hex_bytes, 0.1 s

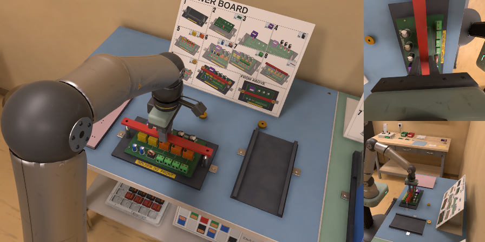R -7 688 539, 0 100 -2, -38 -1 -93, 21. Base. Camera 760, 4 76 65, 100 -6 0

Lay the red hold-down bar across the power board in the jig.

7FF800816800800800FFF800800800
